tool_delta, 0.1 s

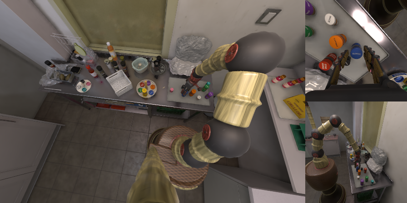R 304 833 418, 0 100 0, -80 0 -59, 54. Base. Camera 924, 0 93 36, 100 0 0

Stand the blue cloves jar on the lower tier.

R500501502500500500500
